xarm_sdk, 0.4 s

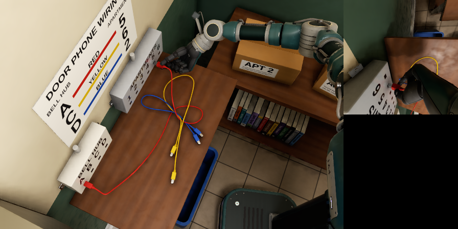R 532 -439 103, 84 53 -5, -3 -5 -100, 3, tips 16 33 124, 16 57 126, 7 45 63, -10 43 56, -22 41 51. Base. Camera 413 198 1112, 6 -40 -91, -99 -13 -1
arm.set_servo_cartesian([532.0, -438.9, 102.7, -92.7, -1.5, -57.6])
arm.set_gripper_position(25)
arm.move_thumb(16.5, 33.2, 124.2)
arm.move_index(15.7, 57.5, 126.1)
arm.move_middle(6.7, 44.6, 62.7)
arm.move_ring(-10.4, 43.3, 55.6)
arm.move_little(-22.0, 41.4, 51.0)
base.move(0.0, 0.0, 0.0)

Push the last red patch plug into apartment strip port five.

arm.set_servo_cartesian([541.7, -442.0, 105.3, -92.7, -1.5, -57.6])
arm.set_gripper_position(1)
arm.move_thumb(17.6, 42.6, 121.8)
arm.move_index(17.4, 47.2, 122.8)
arm.move_middle(6.6, 44.7, 62.7)
arm.move_ring(-10.6, 43.6, 55.2)
arm.move_little(-21.3, 40.8, 51.7)
